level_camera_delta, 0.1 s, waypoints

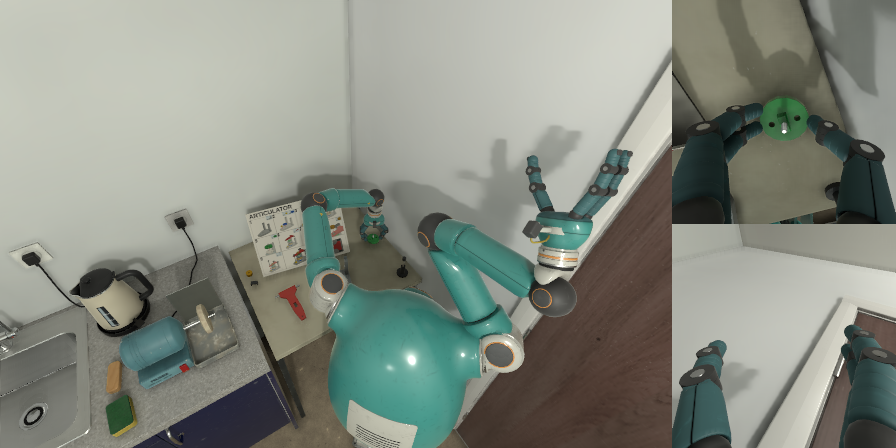R 378 363 478, 10 -77 63, 36 -56 -74, 126, tips 0 -75 146, 12 74 147, -12 74 147. L 107 1155 1032, -2 100 0, 100 2 -3, 48, tips 0 34 145, 12 -31 147, -12 -32 147. Base. Camera 2045, -4 72 70, 100 5 0

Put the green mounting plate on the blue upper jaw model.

R500500500499500500500i500500500m500500500 L511462441499521499485t500486497i500510498m500511498 B500500500
